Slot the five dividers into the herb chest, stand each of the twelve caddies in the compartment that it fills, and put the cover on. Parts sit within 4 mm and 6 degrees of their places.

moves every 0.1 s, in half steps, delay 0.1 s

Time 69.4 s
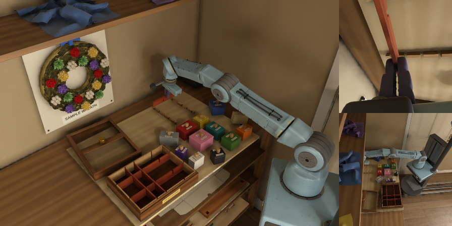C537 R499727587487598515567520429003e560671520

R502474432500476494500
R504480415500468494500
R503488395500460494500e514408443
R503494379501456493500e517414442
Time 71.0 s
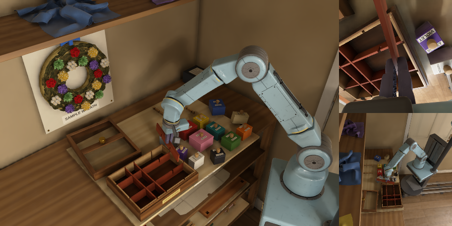C537 R501722486489599500585510551003e569619473

R504510412500466500500
R501516439500476500500
R501520466500486500500
R502516486
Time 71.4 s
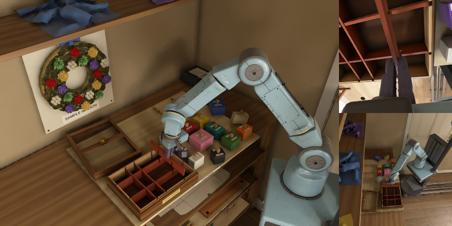C537 R501724472489599498575509566003e569619469

hold
hold
R499498501
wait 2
R499506501503500503500
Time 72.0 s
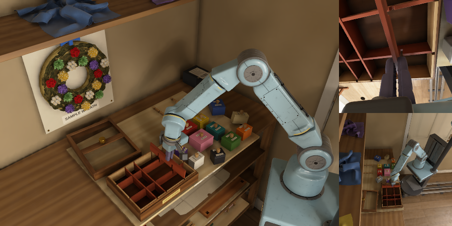C537 R501726471489599498574509567003e568620468

R497512503504500504500
R497510503504498504500
R499506504
R503506505501496501500
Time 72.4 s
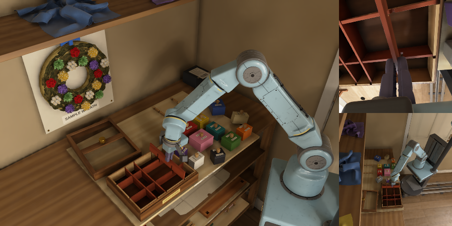C537 R501727471487599500573510567003e567620468

hold
R503506500501498499500
R503506494501500496500
R503506494500500494500
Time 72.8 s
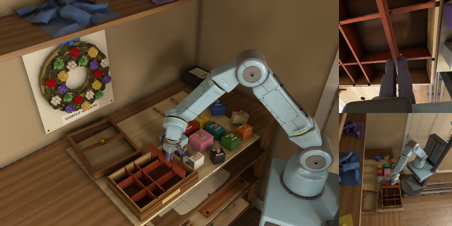C537 R501728472487599500572509568003e566621468

R503506497495502493500
R504506498494504495500
R506506500496504496500
R506506500496506496500
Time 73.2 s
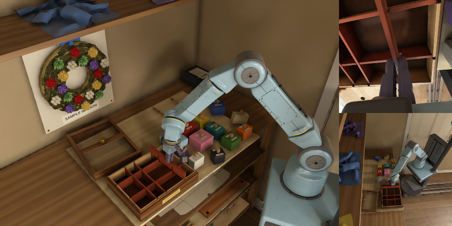C537 R501729472490599499574508567003e566621469

R506508500497506495500
R503508500498504493500
R499508499501500493500
R494506500507498493500
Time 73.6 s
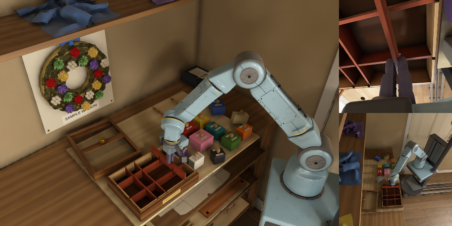C537 R502730472493600498576506565003e564623469

R493506499509498490500
R496504499
hold
hold
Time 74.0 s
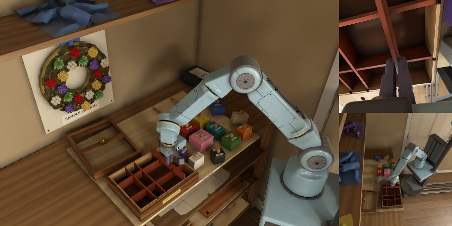C537 R501731471499600502575499566003e562624466

R500512500501500499500
R501524499
R501530499e486516506
R500532500e485518508
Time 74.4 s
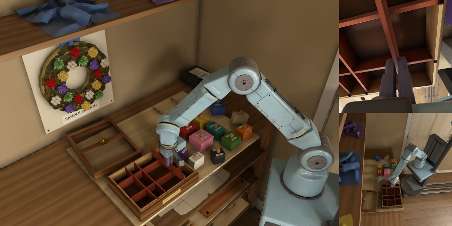C537 R501735471500600503575498566003e560627466

R500530500e486516504
R499524499e489512501
Re493506499
R500504500
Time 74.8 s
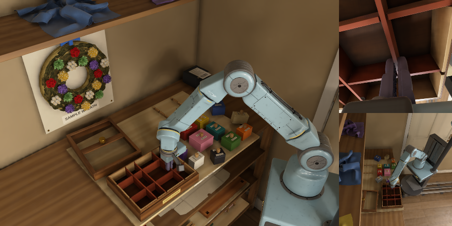C537 R501740471500600503576498566003e558629467

hold
hold
R500500500
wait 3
R500500500500500500522
hold
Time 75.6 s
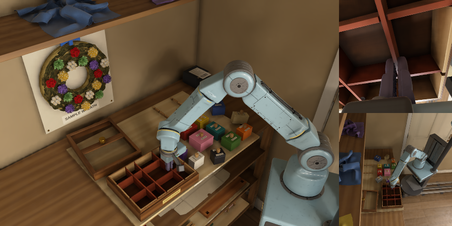C537 R501740471500600503575498566004e558629467

hold
hold
hold
hold
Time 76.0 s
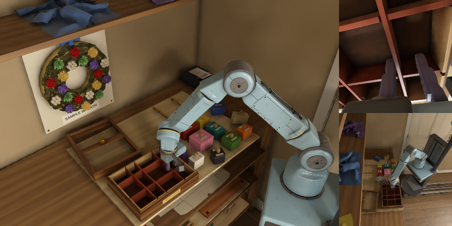C537 R501740471500600503575498566028e558629467

R499496499
R494484495
R494466497
R503444511
R519438536500498500500
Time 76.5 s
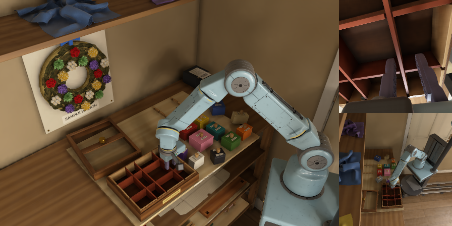C537 R501735471500600503575498566028e561625466

R535454569499496499500
R545478591497494497500
R546498592497494497500
R536512570499496499500
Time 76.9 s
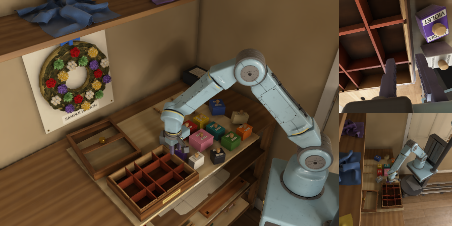C537 R509726487500600501573499568028e569620476

R521520543500498500500
R510522522500498500500
hold
R500504500
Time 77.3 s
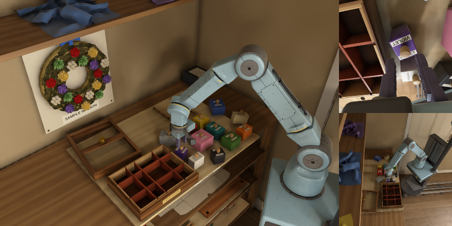C537 R513730495501600501572499570028e569622480

hold
R500500500
R501504501
R501516501
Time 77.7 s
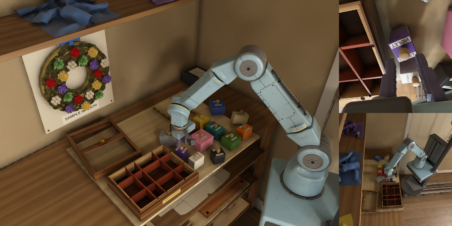C537 R513731495501600501572499570028e569622480

R502526504
R503526505
R506520505
R504512501
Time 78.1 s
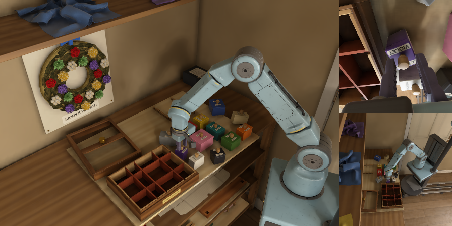C537 R514736496501600501572499570028e567624481

hold
R500500500
hold
R500498500499500501472
hold
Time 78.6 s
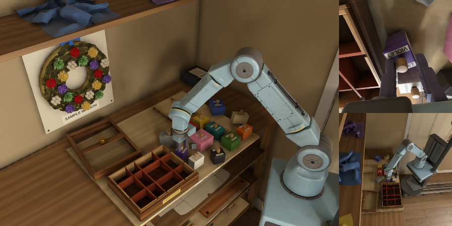C537 R514736496500600501572499570027e567624482

hold
hold
hold
hold
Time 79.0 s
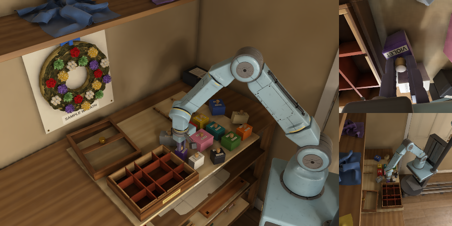C537 R514736496500600500572500570014e567624482

R500494500
R500478500
R500456500
R500432500
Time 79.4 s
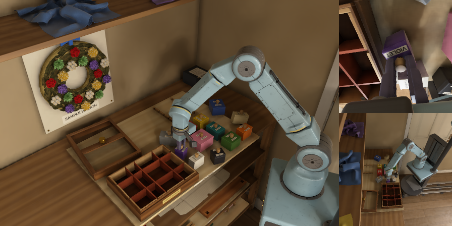C537 R514731496500600500572500570014e569621481

R494418497501502499500
R480416490501504499500
R455432476499508499500
R423460457499512499500
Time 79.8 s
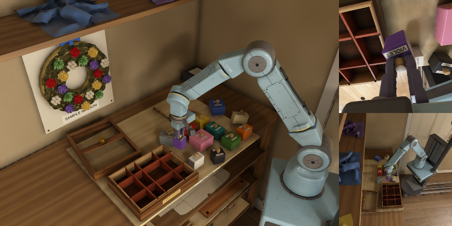C537 R509714493501600501574499567014e574616476

R398484443500516500500
R386498435500520500500
R386502435499520501500
R386506438499518501500
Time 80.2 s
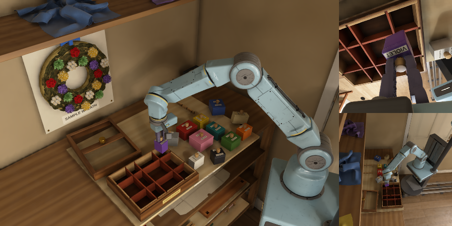C537 R485712480501600500583499556014e559628469

R396512445501518501500
R408522450501516501500
R428530460500512500500
R458536478499506501500
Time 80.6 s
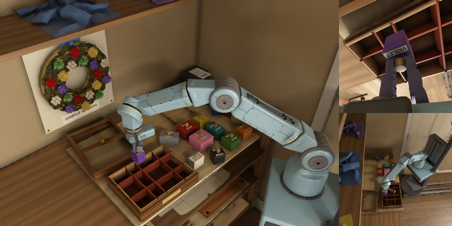C537 R466716470502600501589498546014e545646462

R483532492
R497516500
R500504500
hold
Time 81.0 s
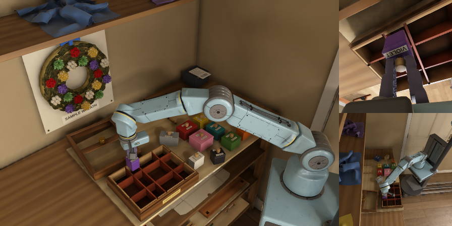C537 R464721469501600500589499546014e543650462

hold
R501508499
R503520500
R501528501
R500532500
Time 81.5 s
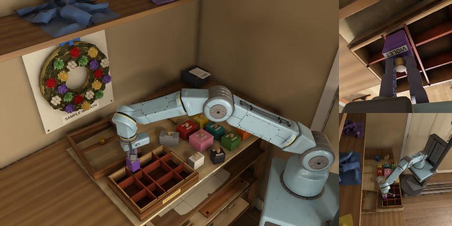C537 R464723468501600500589499546014e542650462

R500540500
R500544500
R500536500e495514509
R500524500
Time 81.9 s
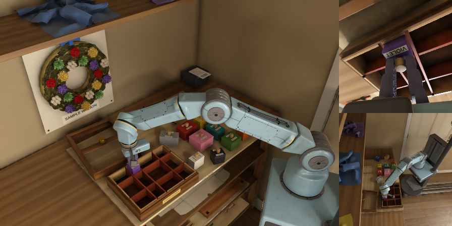C537 R464732469501600500589499546014e541654463

hold
R500504500
hold
R500502500
R500502500500500500514
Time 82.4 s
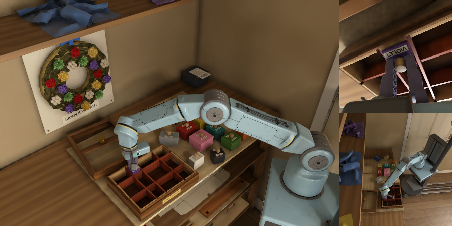C537 R464734469501600500589499546014e540655463

hold
hold
hold
R500498500
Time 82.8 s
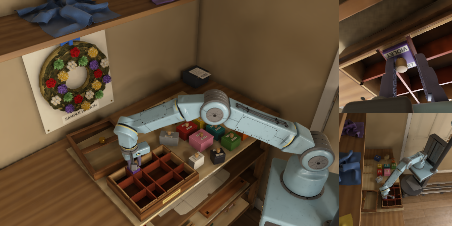C537 R464735469501600500589499546028e540655463

R497486497
R496474496
R516464501
R542460510500498500500
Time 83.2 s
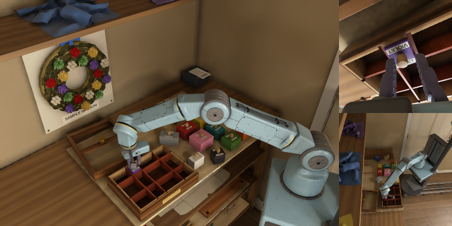C537 R464731468501600500589499546028e542652463

R572470519500496500500
R592486523500494500500
R605496524500494500500
R615496528500494500500
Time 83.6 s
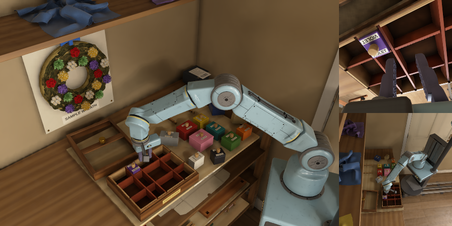C537 R480726472500600500587500549028e554633466

R618498528500494497500
R616502529500494497500
R615504528501494499500
R609504525501494499500
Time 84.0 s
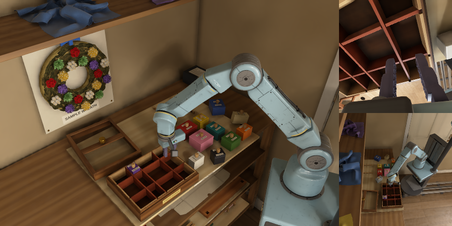C537 R506726478500600500585500553028e568619470

R598508523499494499500
R588512522499496499500
R559516515501498499500
R532520507501498499500
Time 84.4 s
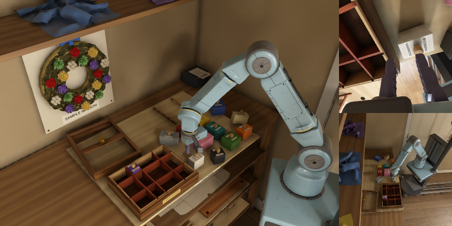C537 R526728483500600500583499555028e577613472

R511516502
hold
hold
hold
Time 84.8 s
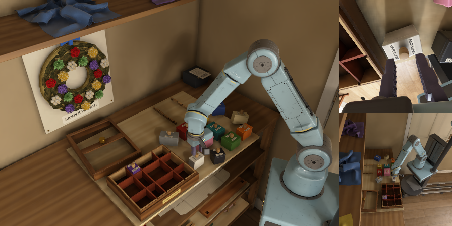C537 R528730483501600501583499556028e577614473

R500512503
R502524504
R503528505
R504524504
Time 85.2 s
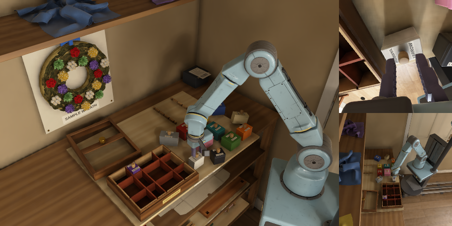C537 R529734484501600501583499556028e574616474

R504514504
R501506501
hold
hold
R500500500500500500472
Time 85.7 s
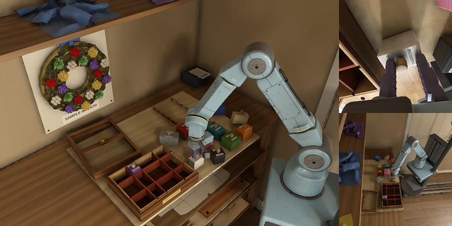C537 R529736484501600501583499556028e573616474

hold
hold
hold
hold
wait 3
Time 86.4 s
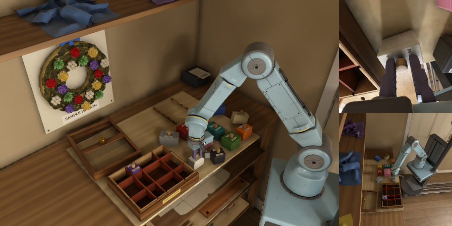C537 R529736484501600501583499556015e573616474

hold
hold
R500496500
R500484500
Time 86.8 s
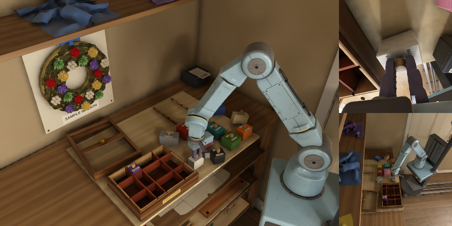C537 R529736484501600501583499556014e573616474

R500466500
R499440499500502500500
R494424492500506500500e548466489
R477424474500526500500
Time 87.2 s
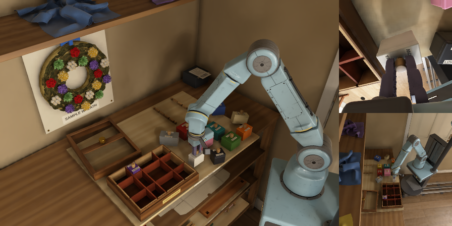C537 R529726484501600501583499555014e581611472

R457438456500548500500
R440462441500564500500
R436484434500570500500
R434498433500572500500
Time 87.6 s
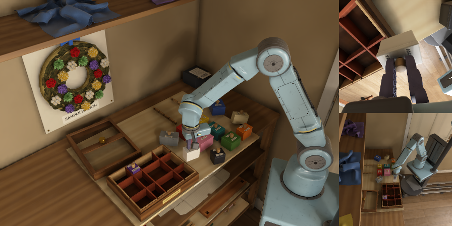C537 R519715474501600501598499520014e578611463

R434502433499574501500
R436502434499572501500
R434500433500574500500
R436502434500572500500
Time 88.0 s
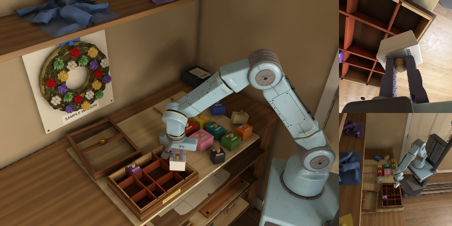C537 R505715460501600500594499466014e569617451

R436504434500572500500
R442510442500564500500
R451514450500556500500
R468522466500538500500
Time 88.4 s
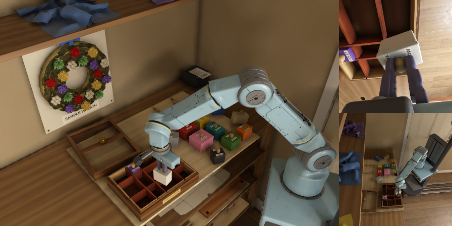C537 R491717446502600500566499424014e561625440

R486524485501518501500
R494516497
hold
hold
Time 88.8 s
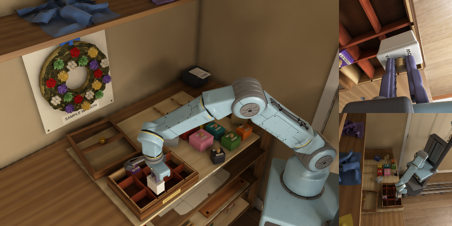C537 R488721443501600500555500417014e558628438

hold
R503510500499500501500
R504520501499502501500
R503526503
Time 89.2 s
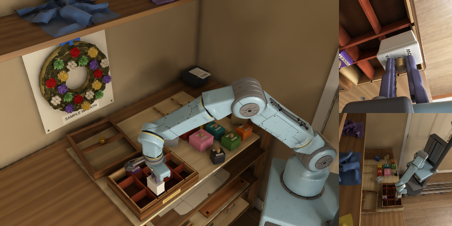C537 R489723443500600500555499416014e558629438

R500532503
R500540500
R500544500
R500538500
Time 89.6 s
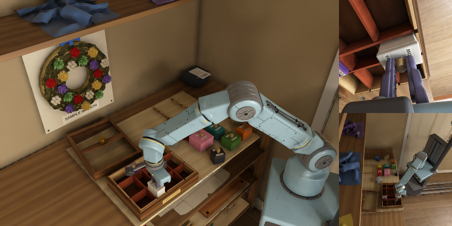C537 R489730443501600500555499416014e556631438

R500526500
R500514500
hold
hold
R500502500500500500514
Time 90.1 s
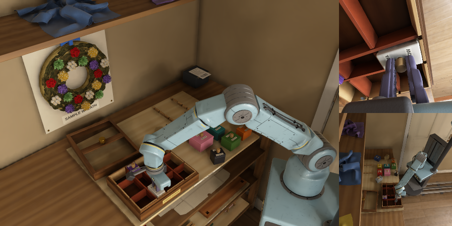C537 R489734443500600500555499416014e554634438

hold
hold
hold
hold
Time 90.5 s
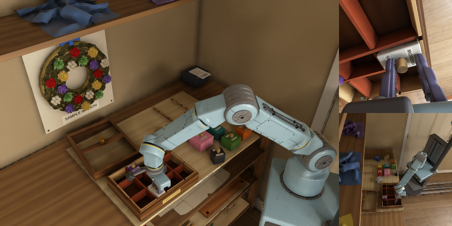C537 R489735443500600500555499416028e554634438

hold
R499494501
R497480506
R497468521
R504462544
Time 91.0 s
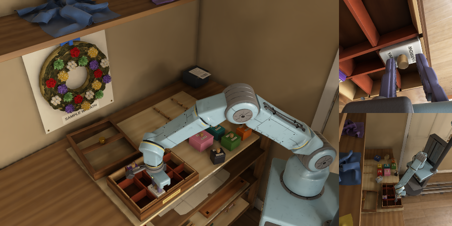C537 R488732444500600500555499416028e554633438

R509468570500502500500
R515480594500504500500e509482556
R517490610
R516496617499504499500
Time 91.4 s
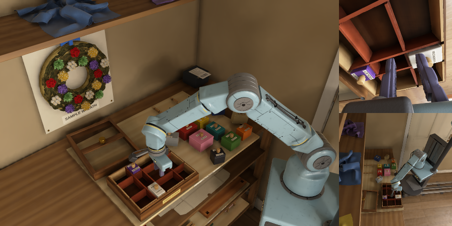C537 R491726464500600500553499415028e557628449

R516498617
R518500618501504499500
R518498618
R518500621500504500500
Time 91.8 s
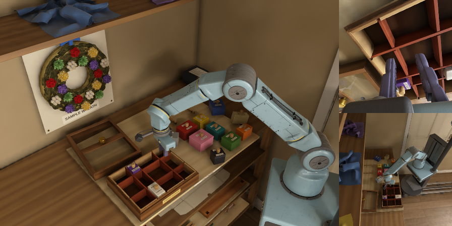C537 R495725490501600500551499414028e557629463

R518502615500504500500
R517504612
R515506603500502500500
R512510591500504500500e502520558
